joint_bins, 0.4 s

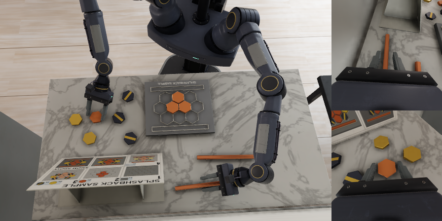R joints 24 48 22 99 34 -22 111, 650 -232 22, 76 7 -64, 9 -100 0, 60. L joints 32 74 44 26 -9 70 96, 731 309 54, 40 -67 -62, -86 -52 0, 33. Torso joints 537. Base. Camera 897 208 1091, -34 -15 -93, -41 91 1

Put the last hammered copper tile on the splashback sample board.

127 126 127 129 129 129 128 95 128 128 128 128 128 128 128 78 128 128 128 128
